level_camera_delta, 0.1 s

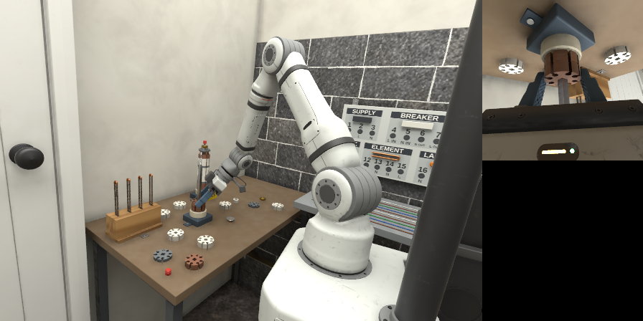R -125 371 884, -64 77 -10, 15 0 -99, 51. Base. Camera 450, 2 23 97, 100 -9 0

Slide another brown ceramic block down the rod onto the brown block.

R501499502500500500517 B500500500
